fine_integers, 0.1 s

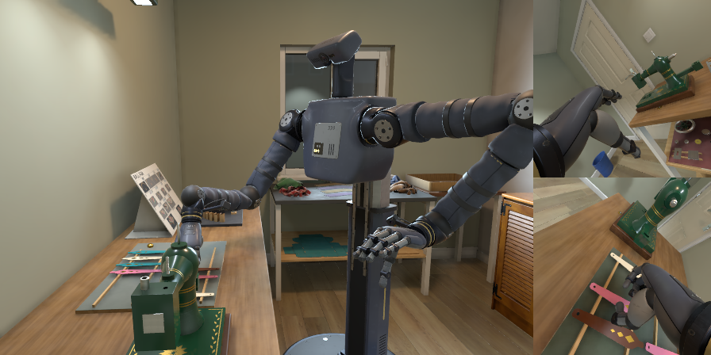R 561 -64 42, -1 -1 -100, 51 86 -1, 17, tips 17 24 106, 17 69 108, 7 44 74, -9 40 66, -21 40 59. L 337 379 152, 72 0 -70, -70 0 -72, 96, tips 15 12 123, 21 -106 124, 4 -106 125, -13 -107 122, -28 -104 102. Base. Camera 900 829 459, -54 -83 -16, -83 55 -1
56068,-6397,4196,-8212,-30245,205,1732,1690,2413,10635,1713,6930,10816,661,4360,7405,-946,4025,6576,-2145,3961,5909,33726,37935,15235,-17539,17480,-7454,9600,1510,1202,12308,2108,-10570,12422,400,-10624,12529,-1251,-10688,12155,-2813,-10439,10221,0,0,0

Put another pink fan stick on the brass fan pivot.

56078,-6386,3784,-8222,-30251,204,1726,1681,2387,10636,1715,6935,10812,662,4360,7415,-946,4025,6584,-2130,3962,5916,33727,37936,15232,-17539,17480,-7453,9600,1510,1200,12309,2108,-10567,12423,400,-10621,12530,-1251,-10689,12155,-2812,-10438,10221,7,0,-4
